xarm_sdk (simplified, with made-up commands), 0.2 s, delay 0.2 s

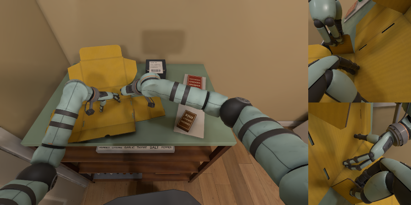R 599 45 66, 68 -1 -73, 2 100 0, 0, tips 13 33 104, 17 42 105, 4 44 105. L 570 147 12, 13 6 -99, -55 83 -2, 81, tips 12 9 104, 18 -90 104, 1 -90 105. Base. Camera 120 -11 536, 64 -9 -76, -12 -99 1
right.set_servo_cartesian([598.6, 44.8, 66.3, 180.0, 43.2, 178.7])
right.set_gripper_position(0)
right.move_thumb(12.9, 32.6, 104.1)
right.move_index(17.0, 42.3, 104.9)
right.move_middle(3.8, 44.1, 105.4)
left.set_servo_cartesian([570.0, 147.1, 12.2, -178.9, 8.1, -146.2])
left.set_gripper_position(850)
left.move_thumb(11.5, 9.2, 103.6)
left.move_index(18.1, -89.6, 104.0)
left.move_middle(1.1, -89.9, 105.0)
base.move(0.0, 0.0, 0.0)

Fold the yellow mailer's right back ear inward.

right.set_servo_cartesian([608.8, 45.6, 67.5, 180.4, 42.3, 179.0])
right.move_thumb(18.5, 53.1, 94.6)
right.move_index(17.0, 31.3, 98.8)
right.move_middle(3.6, 37.7, 101.3)
left.set_servo_cartesian([571.5, 149.5, 2.5, -179.0, 7.8, -145.4])
left.move_thumb(18.7, 7.2, 104.6)
left.move_index(18.1, -88.7, 104.6)
left.move_middle(-3.5, -94.1, 104.5)
base.move(0.0, 0.1, 0.0)
